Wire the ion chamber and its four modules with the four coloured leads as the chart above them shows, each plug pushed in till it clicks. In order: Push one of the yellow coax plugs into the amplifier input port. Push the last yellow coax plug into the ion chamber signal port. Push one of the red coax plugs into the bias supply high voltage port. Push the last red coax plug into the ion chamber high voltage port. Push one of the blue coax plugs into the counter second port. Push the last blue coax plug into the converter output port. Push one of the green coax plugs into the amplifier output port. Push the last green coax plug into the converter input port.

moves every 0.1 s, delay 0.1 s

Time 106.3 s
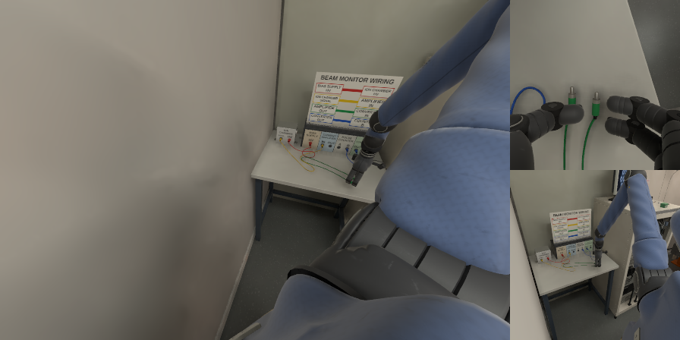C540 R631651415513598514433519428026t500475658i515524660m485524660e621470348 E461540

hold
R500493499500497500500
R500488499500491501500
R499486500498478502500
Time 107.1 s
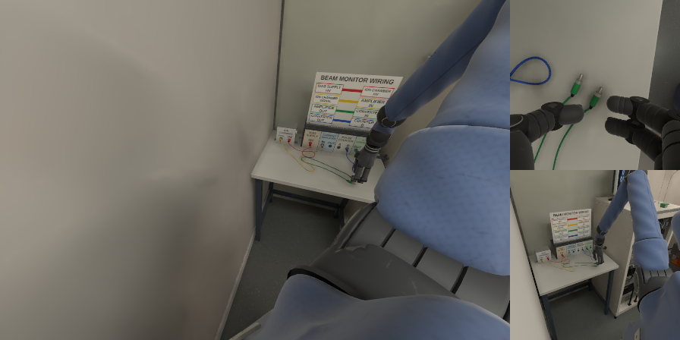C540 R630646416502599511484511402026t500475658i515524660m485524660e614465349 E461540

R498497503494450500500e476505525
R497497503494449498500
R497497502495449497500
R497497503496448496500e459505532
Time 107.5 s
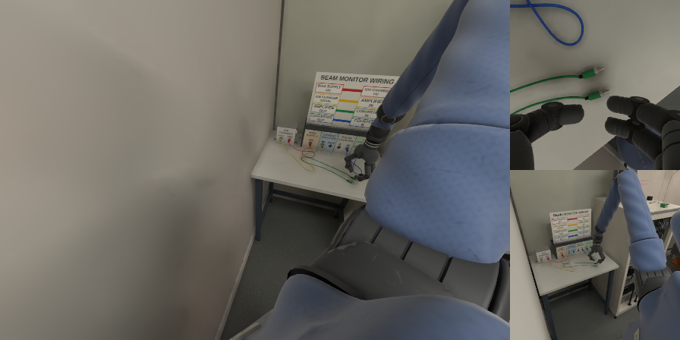C540 R629645418499600502549502413026t500475658i515524660m485524660e604464357 E461540

R497497502497446495500
R497497502498447494500e452506529
R497497502499448494500
R496498501500449494500
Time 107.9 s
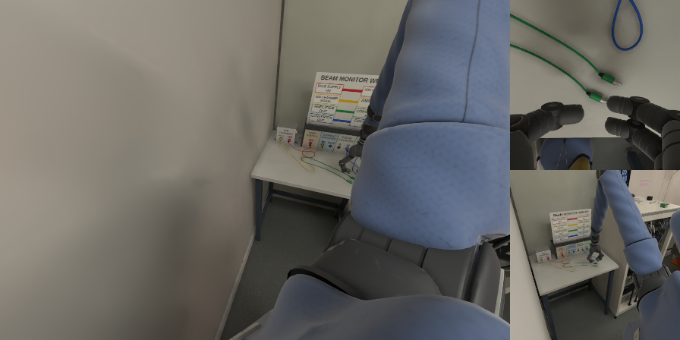C540 R628645419507600498597492477026t500475658i515524660m485524660e583464369 E461540

R497499501502449494500e465508517
R498502500503455495500e483508512
R499509500503467496500e510508504
R500513499502481498500e518511504
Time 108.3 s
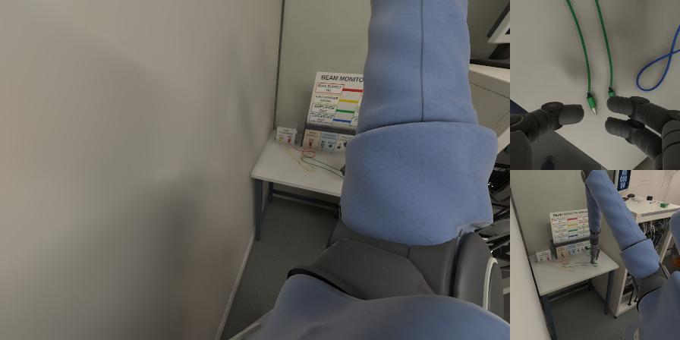C540 R627646421515598509582482555026t500475658i515524660m485524660e570466375 E461540

R500513498501492500500
R499508499
hold
hold
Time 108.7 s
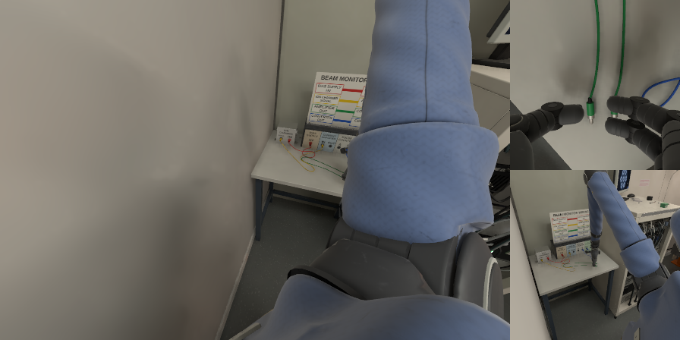C540 R627651421514598512575481564026t500475658i515524660m485524660e572469376 E461540

hold
hold
hold
R499505500500497500500
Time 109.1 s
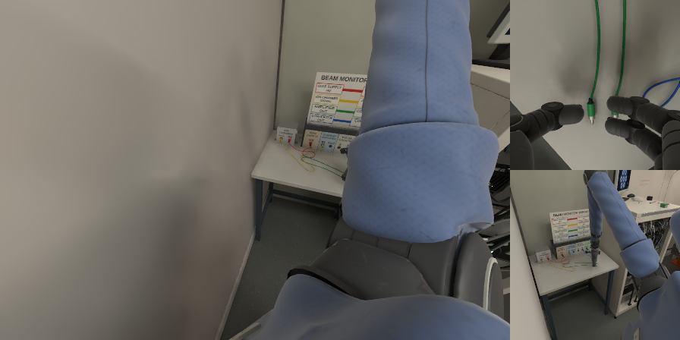C540 R627651421514598512575481564026t500475658i515524660m485524660e572469376 E461540

R499511500500494500500
R500515499500492500500
R500515498500493500500
R499511498501496500500
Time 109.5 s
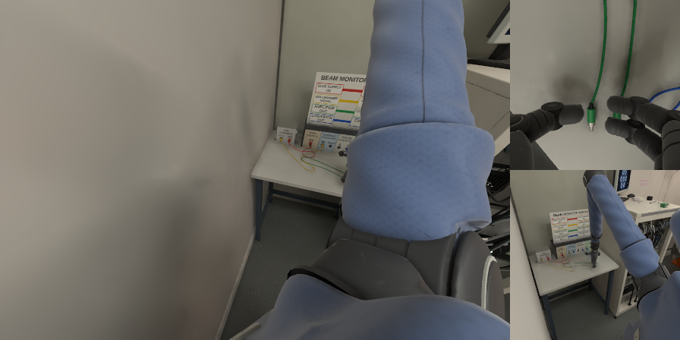C540 R626656421513598513569481570026t500475658i515524660m485524660e574472379 E461540

R499506498t500505500i500496500m500496500
R499502497t500506500i500495500m500495500
R498500497i500495500m500495500
Rt500503500i500495500m500495500
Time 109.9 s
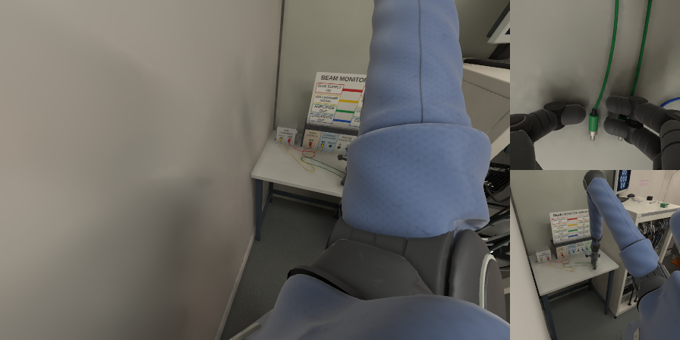C540 R626660421513598514567481572020t500479658i515521660m485521660e575475380 E461540

Rt500502500i500495500m500495500
Rt500503500i500495500m500495500
Rt500503500i500495500m500495500
Rt500503500i500495500m500495500
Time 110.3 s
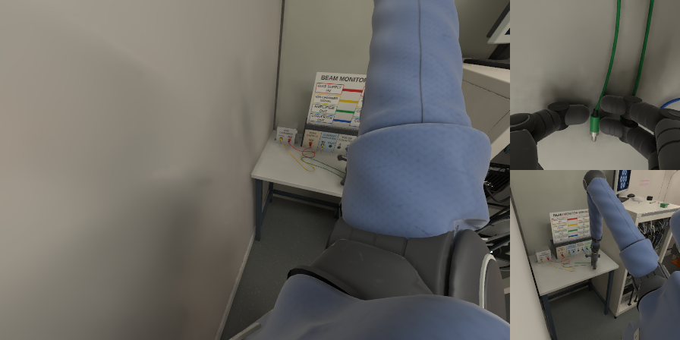C540 R626660421513598514567481572009t500483658i515514660m485515660e575475380 E461540

Rt500504500i500495500m500495500
Rt500499500i500495500m500500499
Ri500494499m500500499
Ri500494499
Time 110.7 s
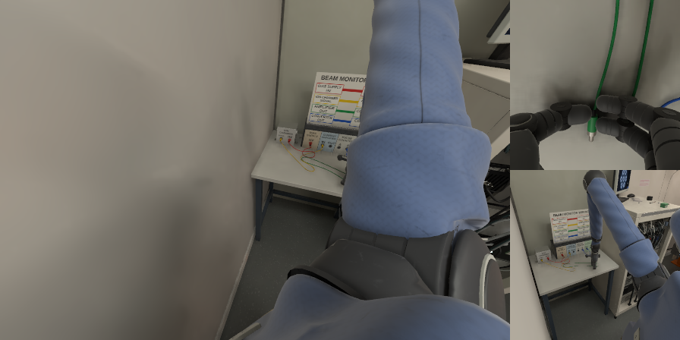C540 R626660421513598514567481572004t500484659i515510661m485512661e575475380 E461540

Ri500494500
Rt500507497i500496498m500495498
Ri500497497
Rt500506498
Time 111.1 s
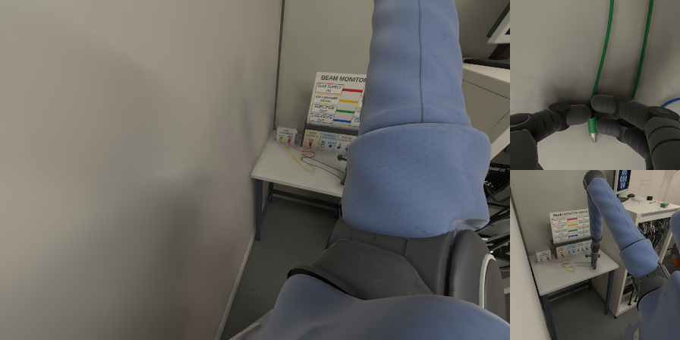C540 R626660421513598514567481572002t500484658i515504660m485512660e575475380 E461540

Rt500503499i500499499m500497499
Rt500503499
hold
R500498499
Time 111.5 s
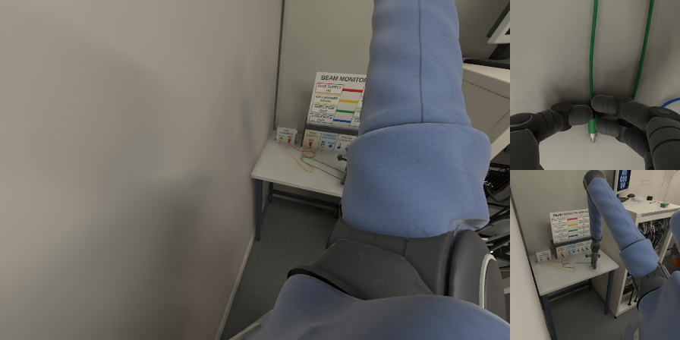C540 R626660421513598514567481572000t500486658i515505660m485512660e575475380 E461540

R500495498
R500489499500501500500
R499480500500503500500i500498499m500496499
R498474504500510499500t500504498i500497498m500496498e490489495
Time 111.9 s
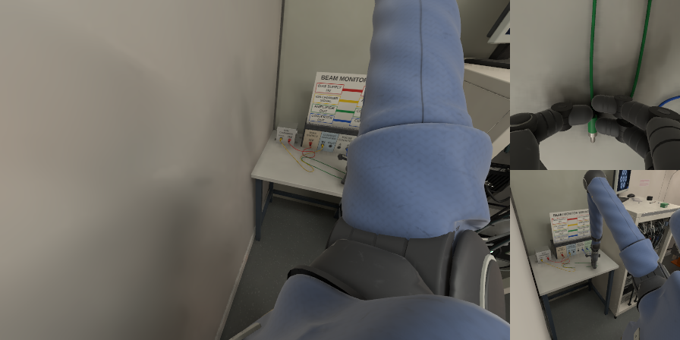C540 R626659421513598514567481571000t500486658i515505660m485511660e575474379 E461540

R498474509499522499500t500505498m500495498e490491496
R497479514499534499500i500496498e496496498
R497485518499542499500t500506497e503502500
R497488521499546499500i500496498m500494498e508507503
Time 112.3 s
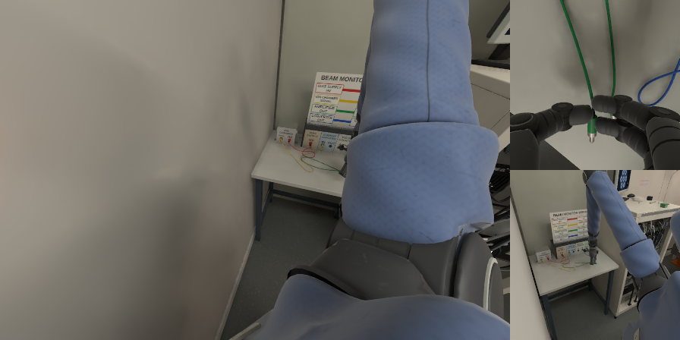C540 R625649425517598509586481546000t500486659i515505660m485511660e571467376 E461540

R496489521499548499500t500507496i500496497m500494497e514511504
R496489521499550499500i500495497m500493497e520515505
R497490522498551499500t500508496
R497493522498551499500m500492496
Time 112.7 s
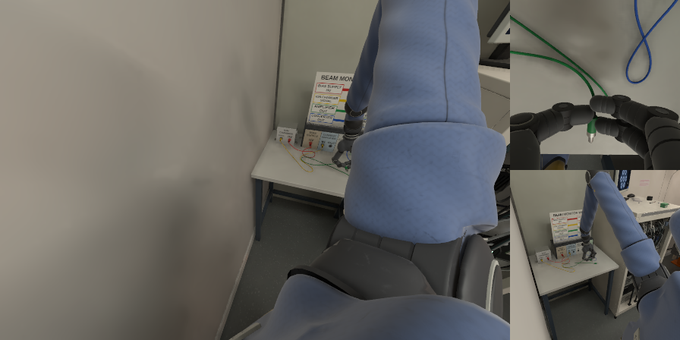C540 R624644434519598493595480476000t500487659i515502658m485511660e576469375 E461540

R497497521499551499500t500509495i500497499m500491496
R497498521499551500500
R497498521499550500500t500510494i500496498m500490495
R498499520499550500500
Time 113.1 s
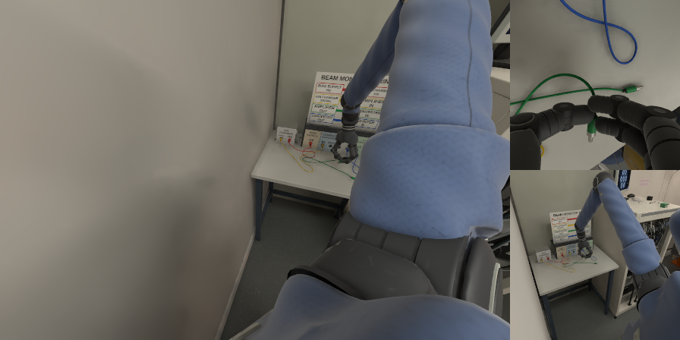C540 R622642445505598479540479411000t500488659i515500658m485511661e597482375 E461540

R497499520499550501500
R497499520500550501500t500511493i500495497m500488494
R497499520500551501500
R497498519500549501500
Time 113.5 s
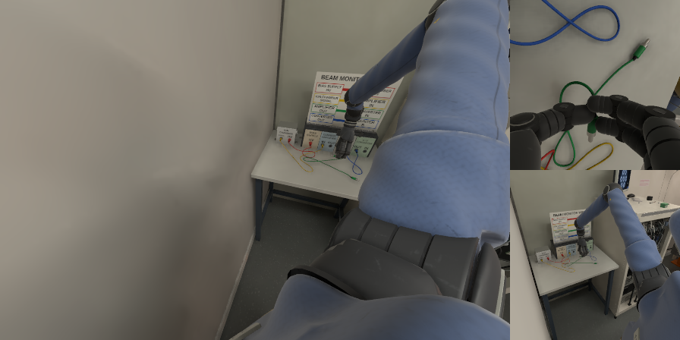C540 R620643454488597481466478409000t500488659i515499657m485511661e617496370 E461540

R497498517500545501500t500512492i500495497m500487493
R496498515500542501500
R496498514500540500500t500513492i500494497m500486493e522522490
R496499513500539500500e512510493
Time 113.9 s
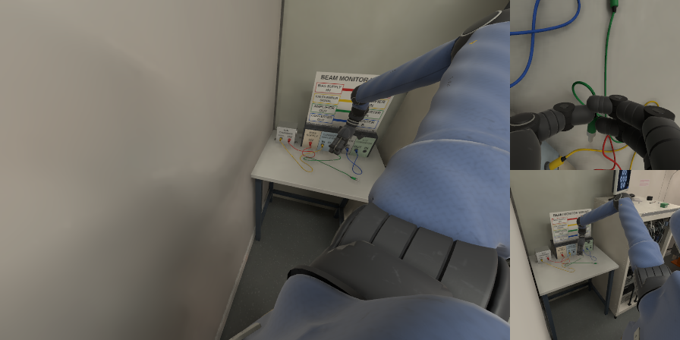C540 R619643462477597492420477445000t500488659i515499657m485511661e630506364 E461540

R496498513501538500500t500514491i500494496m500485492e515514492
R498501515501538500500e520526491
R499505517501535501500t500515490i500493495e516531496
R501511518501524501500e507532505
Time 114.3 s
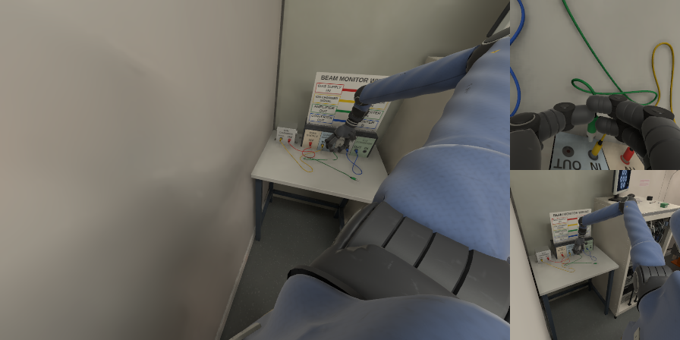C540 R618643470477597506403477500000t500488659i515499658m485511661e638511359 E461540

R502513516501512500500t500516489i500492495m500484491
R502511511
R502507506501501499500t500517488i500492494m500483490
R501501501
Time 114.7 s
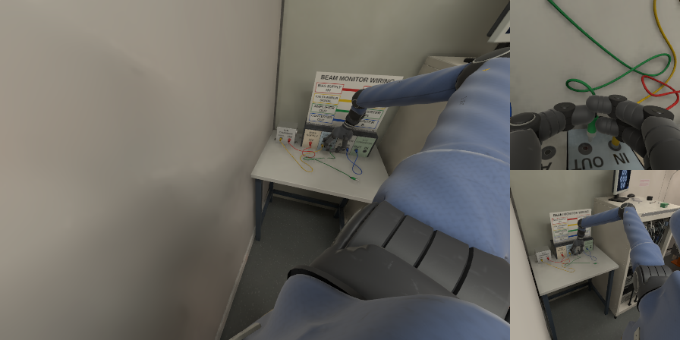C540 R618649477478597512406476523000t500488659i515498658m485512661e639521361 E461540

hold
Rt500518488i500491494m500482490
hold
Rt500519487i500490493m500481489
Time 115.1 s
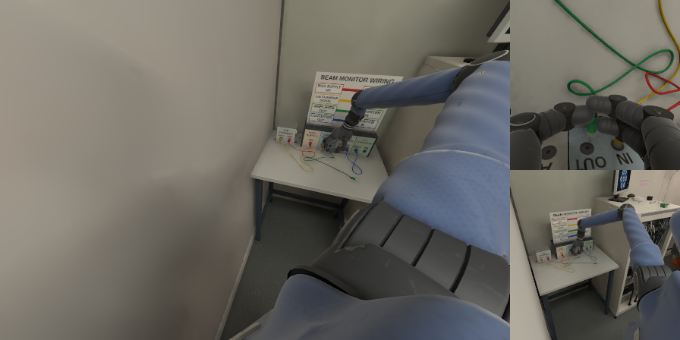C540 R619650478479597513406476523000t500489659i515498658m485512661e639522362 E461540

hold
R500498497
R500497496
hold
hold
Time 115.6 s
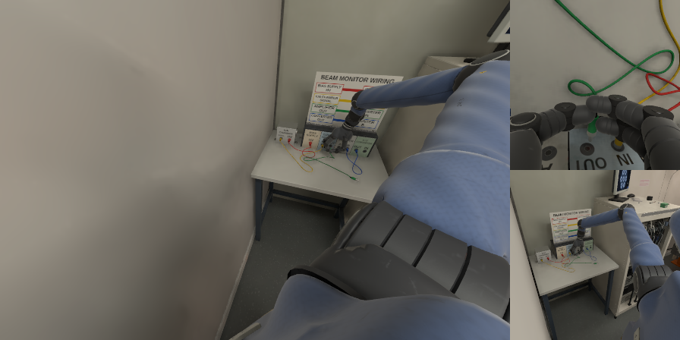C540 R619650478479597513406476523000t500489659i515498658m485512662e639521362 E461540

hold
R501498501499499501500
R503498504498499501500
R505499504498499501500
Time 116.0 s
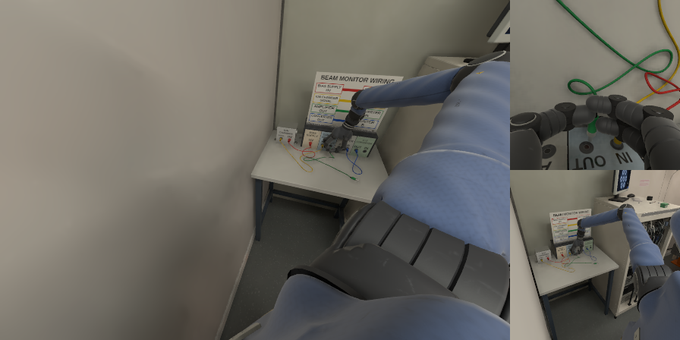C540 R619650479478597511406476522000t500489659i515498658m485512662e638522363 E461540

R504499504498499501500
R502498502499499500500
R500498500
R500497500
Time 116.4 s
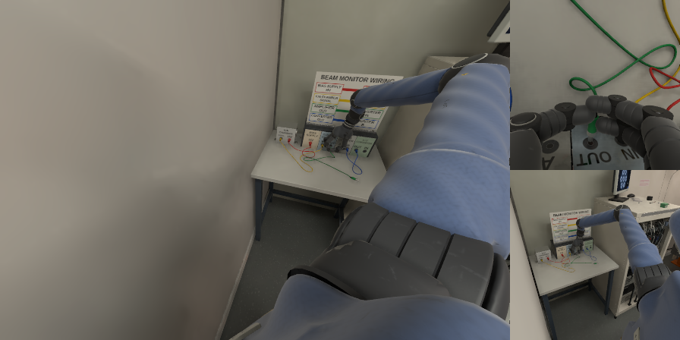C540 R620651481477597509405476522000t500489659i515498658m485512662e634523367 E461540

R501497500
R502498501
R501498503
R502497504
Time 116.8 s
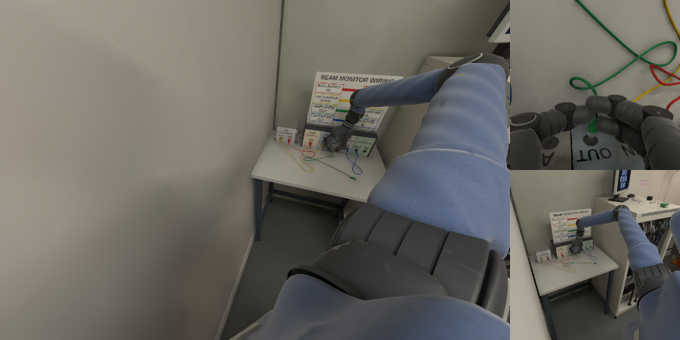C540 R621651482477597508405476522000t500489659i515498658m485512662e633524368 E461540

R503497505
R502497506
R502497506
R502497505
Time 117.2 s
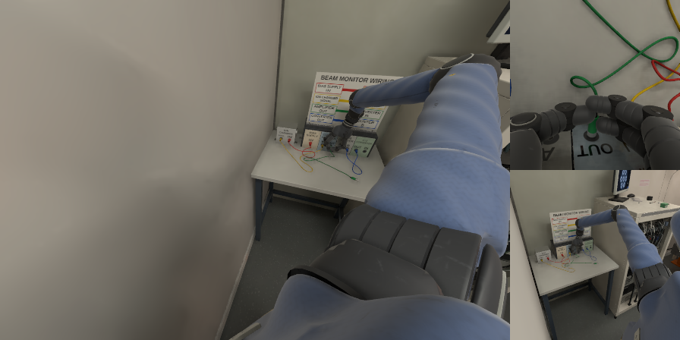C540 R622651485477597508405476521000t500489659i515498658m485512662e631524371 E461540

R502497502
R501497499
R500497497
R500497496
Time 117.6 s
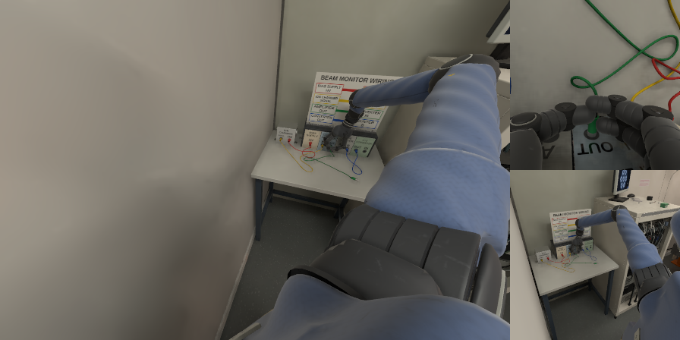C540 R622651485477597509405476521000t500489659i515498658m485512662e631524370 E461540

hold
R499497497
hold
Rt500518486
Rt500512491i500498496m500487492
Rt500499496i500512500m500499496
Rt500489500i500516501m500509498
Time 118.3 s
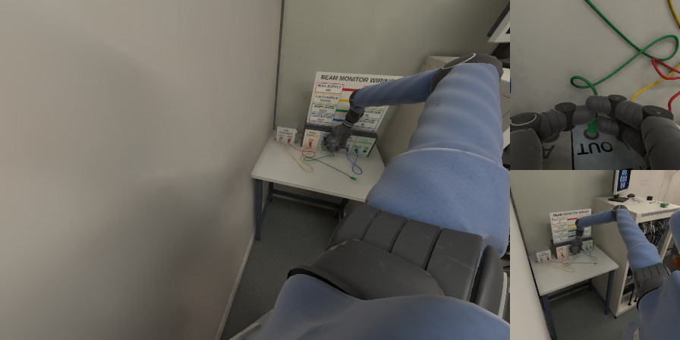C540 R622651484477597509405476522000t500489659i515498658m485512662e631524370 E461540

Rt500487501i500521503m500510499
R500497497500500500500t500489501i500516503m500510501
Rt500496500i500509502m500504501
hold
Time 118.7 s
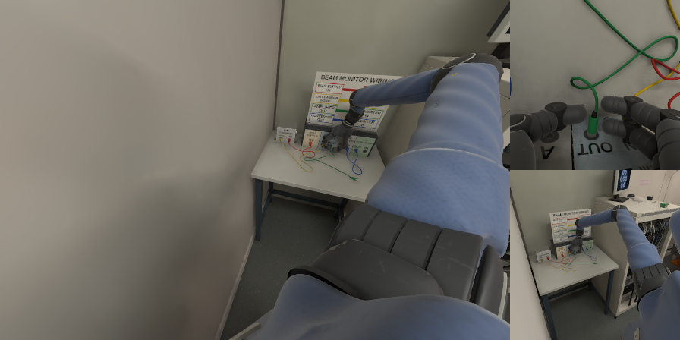C540 R622651484477597509405476522020t500477659i515519660m485521660e631524370 E461540

Rm500499500
R500493497
R499489495500500499500
R497484491499500496500
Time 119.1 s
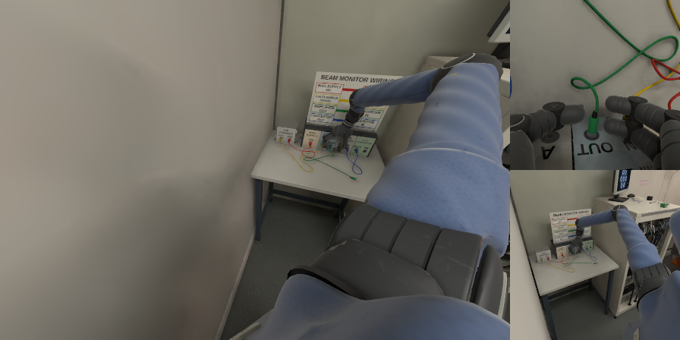C540 R622650484477597508405476522023t500476659i515522660m485522660e631523369 E461540

R495482485497500493500t500498500i500502500m500502500
R493481481496502489500
R493484476494506487500m500502500
R497489470494516489500e488478502
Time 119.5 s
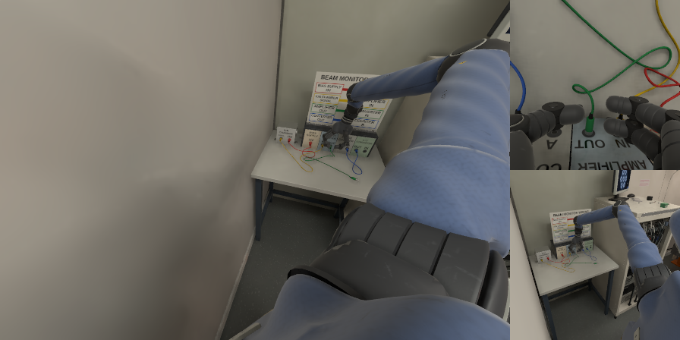C540 R620644479487599506404486523025t500475659i515523660m485523660e630515368 E461540

R503494466495527492500e500486494
R506497468497531496500e506491490
R507500471499531499500e504489491
R507500473499530500500e503488491
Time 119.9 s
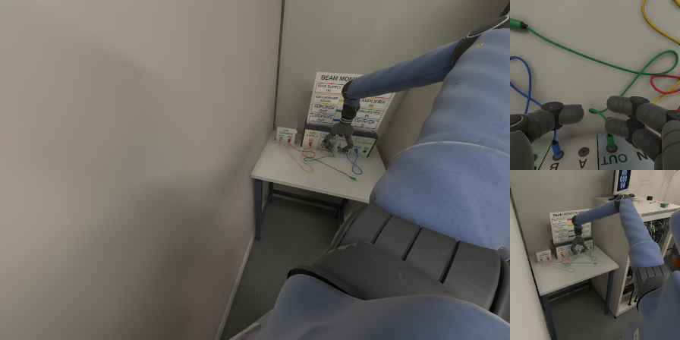C540 R621641465500600501421500561026t500475659i515524660m485524660e631504362 E461540

R507499474499529500500e510498489
R507500474499529501500e517507486
R508500474500530501500
R508500473500531500500
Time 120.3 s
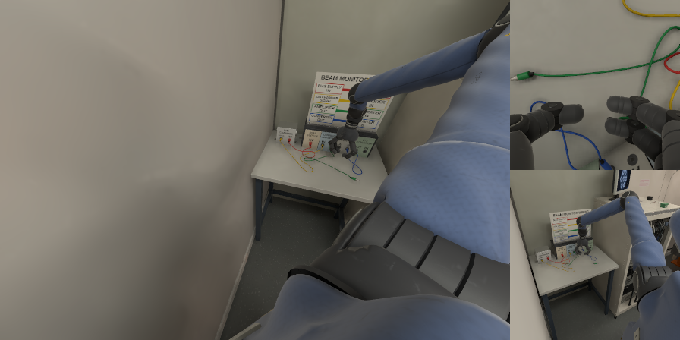C540 R624642455500600500451500587026t500475659i515524660m485524660e636502357 E461540

R507500472499532500500
R507500471499533500500
R508500470499535500500
R509502466499539500500e514500481
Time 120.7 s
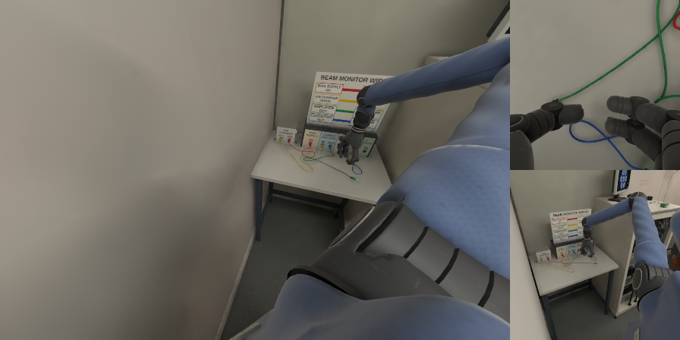C540 R628643443500600500499500600026t500475659i515524660m485524660e644502347 E461540

R510504464500542500500e514499479
R509508470500535500500
R505514480499523500500
R502515490499512500500
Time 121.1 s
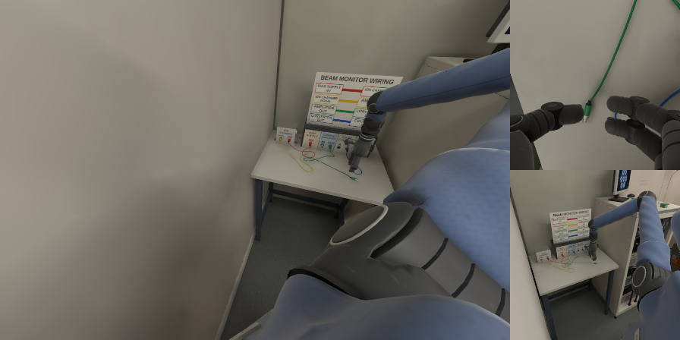C540 R632647429500600500558500582027t500475659i515524660m485524660e651502337 E461540

R500512496
R500505498
hold
hold
